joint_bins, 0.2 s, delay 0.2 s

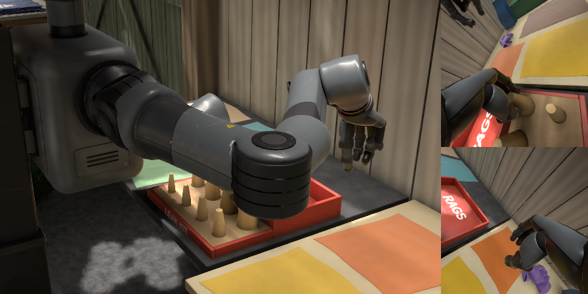R joints 17 88 -17 133 70 -58 34, 518 -259 236, 0 0 -100, 94 35 0, 34, tips 17 21 124, 26 72 125, 6 72 125, -13 40 67. L joints 33 35 -67 128 21 -74 40, 398 -65 81, -1 2 -100, -67 74 2, 28, tips 17 -23 124, 25 -69 125, 6 -66 125, -14 -43 56. Torso joints 666. Base. Camera -249 -1027 722, 47 79 -40, 86 -51 0

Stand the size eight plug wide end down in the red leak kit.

128 128 128 128 128 128 128 91 128 128 128 128 128 128 128 128 128 128 128 128 128 128 128 128 128 128 128 82 128 131 128 128 125 128 128 126 128 128 128 128 128 128 128 128
